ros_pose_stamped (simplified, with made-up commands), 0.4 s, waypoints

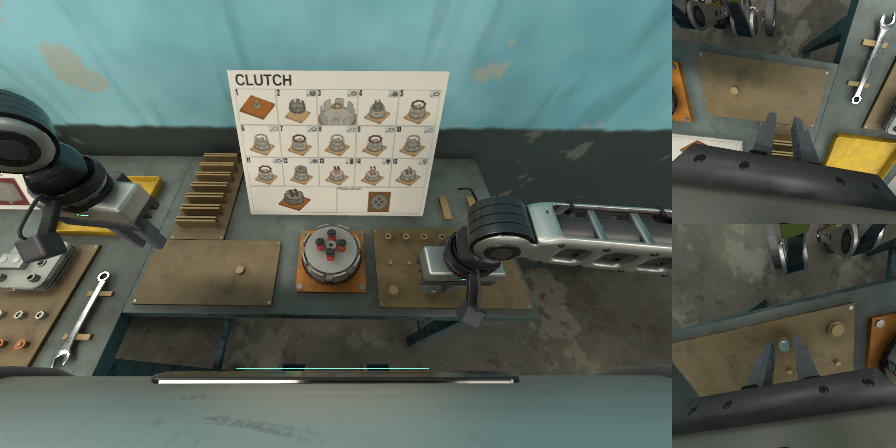R 261 -191 34, 0 0 -100, 1 100 0, 26. L 307 310 133, 0 0 -100, 11 99 0, 22. Base. Head 0 57. Camera 110 0 489, 54 0 -84, 0 -100 0
right_pose: {position: {x: 0.2608, y: -0.1907, z: 0.0342}, orientation: {x: -0.007, y: -1.000, z: 0.000, w: 0.002}}
right_gripper: {position: 0.0260}
left_pose: {position: {x: 0.3073, y: 0.3101, z: 0.1335}, orientation: {x: -0.053, y: -0.999, z: -0.001, w: 0.002}}
left_gripper: {position: 0.0224}
base: {forward: 0.0000, left: 0.0000, turn_left: 0.000}
head: {pan: -0.002, tilt: 1.000}

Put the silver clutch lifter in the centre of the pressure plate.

right_pose: {position: {x: 0.2607, y: -0.1902, z: 0.0393}, orientation: {x: -0.007, y: -1.000, z: 0.000, w: 0.001}}
right_gripper: {position: 0.0003}
head: {pan: 0.000, tilt: 0.998}
